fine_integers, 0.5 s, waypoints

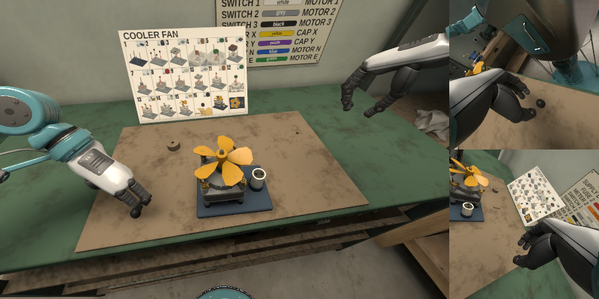R 499 -288 202, 0 0 -100, 71 71 0, 24, tips 15 28 125, 23 66 126, 6 67 126. L 355 206 62, 0 -1 -100, 34 94 -1, 33, tips 15 -23 124, 24 -71 126, 6 -70 125. Base. Head 0 48. Camera 199 0 401, 67 0 -74, 0 -100 0
49911,-28821,20192,11971,29015,-10,2381,1489,2757,12483,2335,6615,12571,608,6660,12569,35543,20556,6197,5482,30920,-130,3324,1516,-2257,12420,2409,-7119,12574,635,-7043,12534,0,0,0,2,8385

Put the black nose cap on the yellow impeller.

49903,-28819,20198,11968,29014,-12,2378,1497,2747,12485,2341,6633,12575,605,6666,12566,34409,21009,2606,5449,30909,-104,3329,1533,-2251,12417,2406,-7126,12572,632,-7051,12530,-6,3,1,8,8384
